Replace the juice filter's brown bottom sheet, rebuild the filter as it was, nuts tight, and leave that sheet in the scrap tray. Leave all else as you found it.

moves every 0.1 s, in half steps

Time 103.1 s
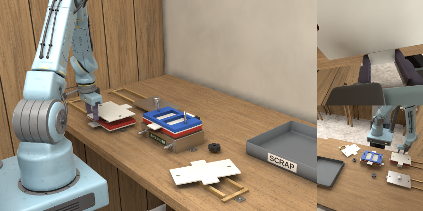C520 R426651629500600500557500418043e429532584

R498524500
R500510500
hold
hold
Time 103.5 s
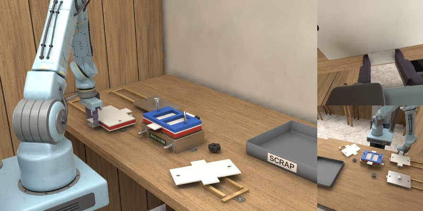C520 R426655629500600500558500418043e429534587

hold
R500500498500502500510
hold
R500500500500500500500
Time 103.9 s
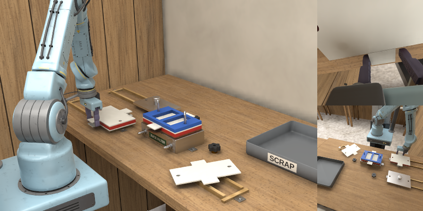C520 R426655629500600500557500418053e429534586

hold
R500488502
R497468504
R515456496
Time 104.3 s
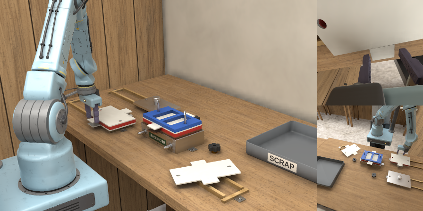C520 R426650629500600500557500418053e429533585

R545458481
R572464467
R583472460
R590476457
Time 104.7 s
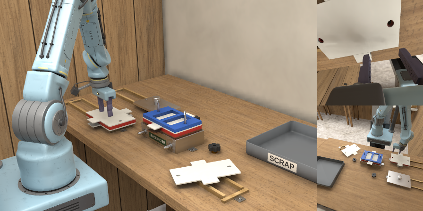C520 R441643622500600500557500418053e436527576

R592480458
R592482458
R594482456
R592484458
